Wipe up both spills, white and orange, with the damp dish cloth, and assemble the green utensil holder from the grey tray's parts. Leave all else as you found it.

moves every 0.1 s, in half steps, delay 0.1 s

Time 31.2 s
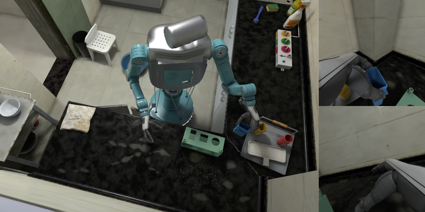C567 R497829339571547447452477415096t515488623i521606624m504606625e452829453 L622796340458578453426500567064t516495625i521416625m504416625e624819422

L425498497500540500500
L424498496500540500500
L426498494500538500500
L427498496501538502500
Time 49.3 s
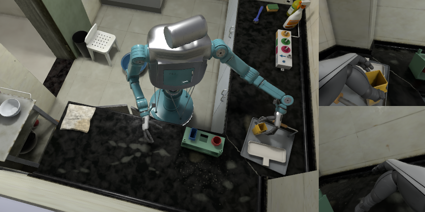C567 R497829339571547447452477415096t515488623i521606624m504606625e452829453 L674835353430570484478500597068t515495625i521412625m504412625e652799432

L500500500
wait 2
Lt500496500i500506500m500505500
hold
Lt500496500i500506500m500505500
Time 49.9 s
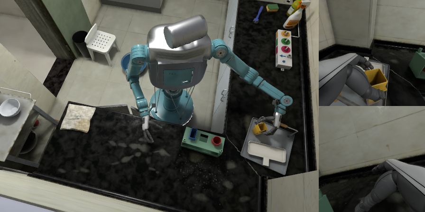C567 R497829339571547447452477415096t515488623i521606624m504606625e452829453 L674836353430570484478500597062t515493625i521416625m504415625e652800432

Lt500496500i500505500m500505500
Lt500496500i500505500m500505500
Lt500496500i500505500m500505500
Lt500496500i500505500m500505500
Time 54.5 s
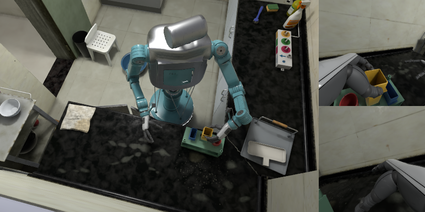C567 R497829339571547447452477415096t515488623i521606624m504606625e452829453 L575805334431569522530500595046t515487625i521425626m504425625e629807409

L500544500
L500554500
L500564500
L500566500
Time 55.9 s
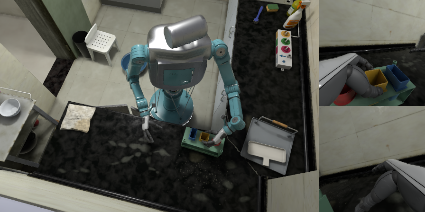C567 R497829339571547447452477415096t515488623i521606624m504606625e452829453 L575828333430568521530501595047t515487624i521425625m504425625e626814415

L500496500t500502500i500498500m500498500
L501470502t500502500i500497500m500497500
L500444500t500503500i500497500m500497500
L500432500t500507500i500491500m500490500
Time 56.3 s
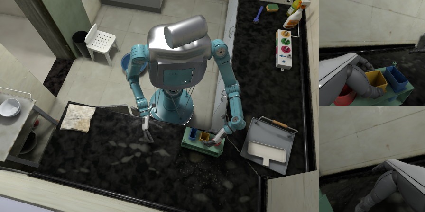C567 R497829339571547447452477415096t515488623i521606624m504606625e452829453 L575822333430568521530501596052t515490625i521422626m504422626e627812414

L500440500t500504500m500492500
L502462499t500502500
L500486500t500499500
hold
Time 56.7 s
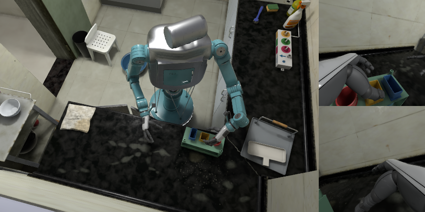C567 R497829339571547447452477415096t515488623i521606624m504606625e452829453 L575814333430568521530501595063t515493625i521414626m504414626e628810411

hold
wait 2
B501504500
B505516500
B509530501
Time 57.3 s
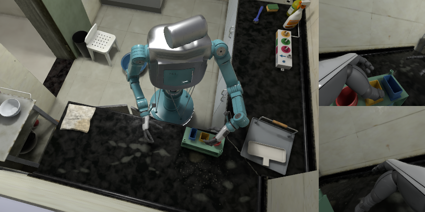C567 R499829339571546447452478415096t515488623i521606624m504606625e455829452 L577814333430569521530501595063t515493625i521414626m504414626e631810411

B512540501
B513541501
B510532500
B505515500
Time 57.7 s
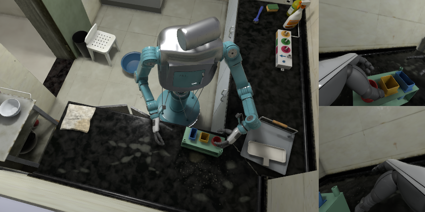C567 R518829335571547447452477415096t515488623i521606624m504606625e471829448 L596814329430568521529501596063t515493625i521414626m504414626e648810407

hold
hold
hold
hold
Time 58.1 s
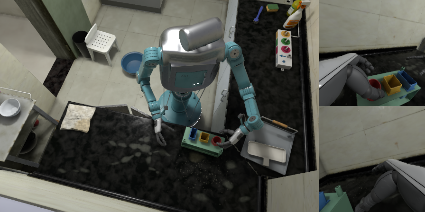C567 R517829335571547447452477415096t515488623i521606624m504606625e472829448 L595814329430568521529501596063t515493625i521414626m504414626e648810407

hold
hold
L525500510493498497500t500496500i500504500m501505500
L555502520487498494500t500491500i500509500m501510500
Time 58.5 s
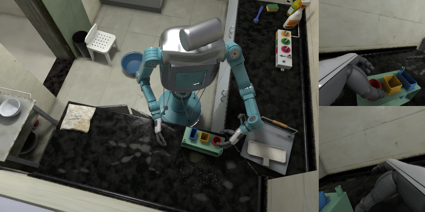C567 R517829335571547447452478415096t515488623i521606624m504606625e472829448 L597814330430569520529502596062t515492625i521415626m504415626e649810408

L579502528480498491500t500489500i500512500m500512500
L594504533478496488500t500489500i500512500m500511500
L603506537475496487500t500491500i500505500m500506500
L604506539474496485500t500497500i500504500m500504500
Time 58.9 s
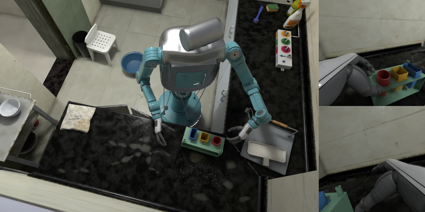C567 R518829335571547447452477415096t515488623i521606624m504606625e472829448 L616815336436576506527515595037t515480625i521428626m504428626e659810421

L604504539474496485500t500497500
L603504537475494487500t500498499i500504499m500502499
L604506539475494487500t500498500i500501500m500500499
L604506539475496487500
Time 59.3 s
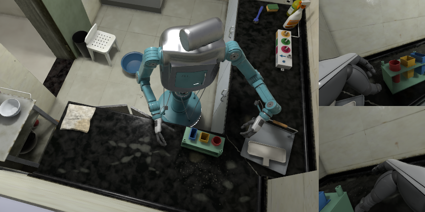C567 R518829335571547447452477415096t515488623i521606624m504606625e472829448 L638816343444582489526530592031t515477624i521431625m504430625e665809436

L604506539474496485500m500499500
L603508537474496485500e500504542
L603508537475496487500e496506535
L604508539475496487500
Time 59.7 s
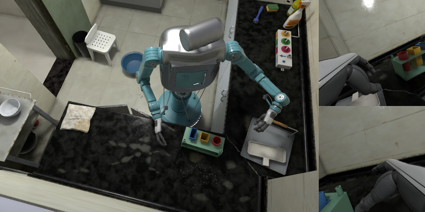C567 R518829335571547447452477415096t515488623i521606624m504606625e472829448 L660817350452583472527544586032t515477625i521430626m504429625e666810446

L604508539476494484500
L603508537476496484500
L603508537475496487500
L603506537475496487500
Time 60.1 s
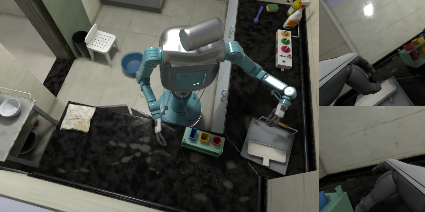C567 R518829335571547447452477415096t515488623i521606624m504606625e472829448 L682819358461581455529556577032t515477625i521430626m504429625e667810449

L603508537476494484500
L598508536477494486500
L579506528482496490500
L559504520489498493500
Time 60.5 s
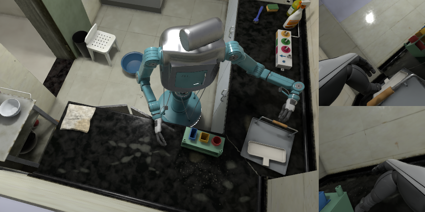C567 R518829335571547447452477415096t515488623i521606624m504606625e472829448 L702820364470575441531566568032t515477625i521430626m504429625e670806447

L534502509
L514502503
hold
hold
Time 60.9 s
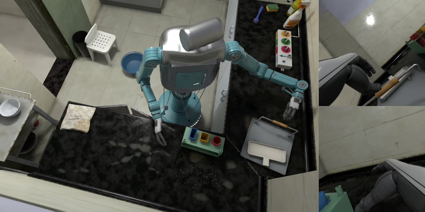C567 R518829335571547447452477415096t515488623i521606624m504606625e472829448 L707820366471574440532567567032t515477625i521430626m504429625e672804445

hold
L495520496502500499500
L492540491502502499500
L487548482
L486544478
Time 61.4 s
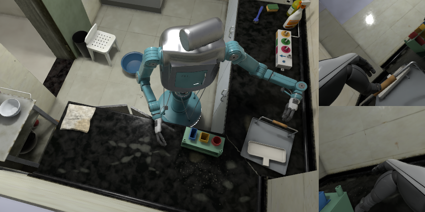C567 R518829335571547447452477415096t515488623i521606624m504606625e472829448 L706825364471575441533566567032t515477625i521430626m504429625e671805443

L488536477
L489528479
L494518487
hold
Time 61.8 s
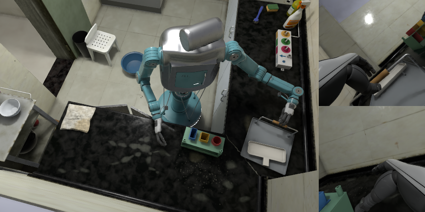C567 R518829335571547447452477415096t515488623i521606624m504606625e472829448 L703833360471575441533566567032t515477625i521430626m504429625e669806440

hold
L500498500
hold
Lt500494500i500506500m500504501
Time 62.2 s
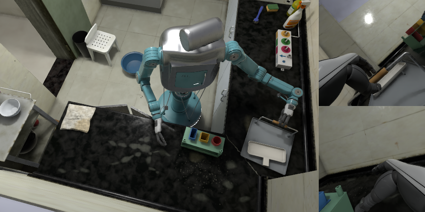C567 R518829335571547447452477415096t515488623i521606624m504606625e472829448 L703833360471575441533566567032t515477625i521430626m504429625e669806440

hold
Lt500494500i500506500m500505500
Lt500495500i500506500m500506500
Lt500495500i500506500m500506500
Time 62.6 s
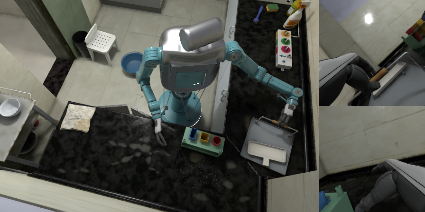C567 R518829335571547447452477415096t515488623i521606624m504606625e472829448 L703833360471575441533566567020t515470625i521436626m504435625e669806440

Lt500495500i500506500m500505500
Lt500499500i500502500m500506500
Lt500498499i500503499m500501499
Lt501487496i499509497m500504498
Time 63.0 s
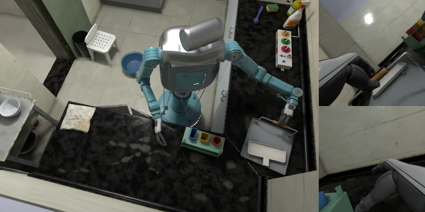C567 R518829335571547447452477415096t515488623i521606624m504606625e472829448 L703832360471575440533566567015t515469625i521439626m504439626e669806440

L500502500t502476491i499516494m500506496
Lt503470488i499520492m500509496
hold
L500492500
L500480500m501509496
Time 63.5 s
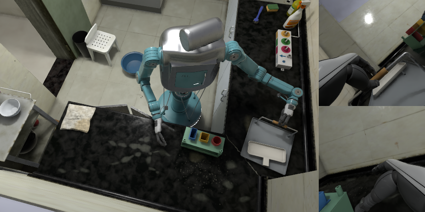C567 R518829335571547447452477415096t515488623i521606624m504606625e472829448 L703833360471575441533566567011t515467624i522441626m504440625e669806440

L500464500
L500452500
L501452502
L501458502
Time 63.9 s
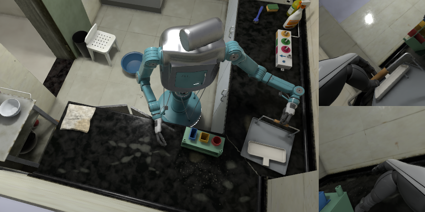C567 R518829335571547447452477415096t515488623i521606624m504606625e472829448 L703825360471575441533566567011t515467624i522441626m504440625e670806442

L500472500
L500486500
hold
hold
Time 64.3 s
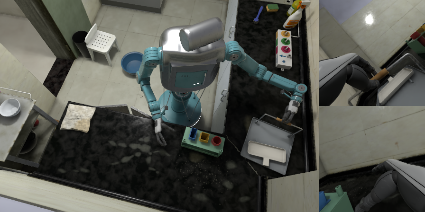C567 R518829335571547447452477415096t515488623i521606624m504606625e472829448 L703820360471575441533566567011t515467624i522441626m505440625e671805442

hold
L496472498
L488446496
L457438487500498500500e493510526
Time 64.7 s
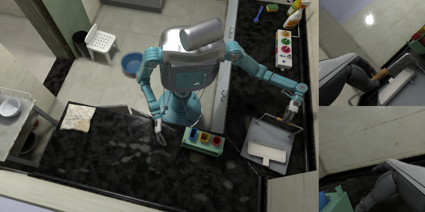C567 R518829335571547447452477415096t515488623i521606624m504606625e472829448 L702815359471575441533566567011t515467624i522441626m505440625e671805443

L421448479
L399460474500496500500
L394470470
L391476469498496501500t504471488
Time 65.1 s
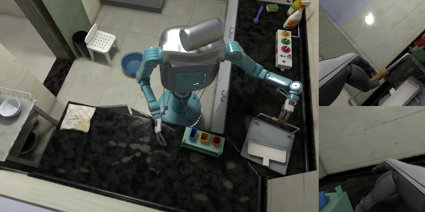C567 R518829335571547447452477415096t515488623i521606624m504606625e472829448 L684806354473576440531565569011t515467624i522441626m505440625e665811449

L391476469499496503500
L390476472
L390476472498498501500
L391476469498496501500
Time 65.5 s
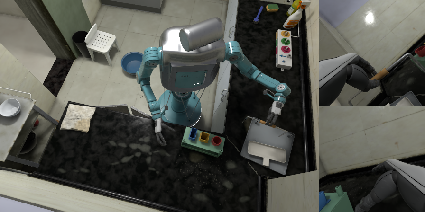C567 R518829335571547447452477415096t515488623i521606624m504606625e472829448 L661802348474575440529566570011t515467624i522441626m505440625e660815450

L391476469
L392476471501496502500
L392476471
L391476469499496503500e466520446
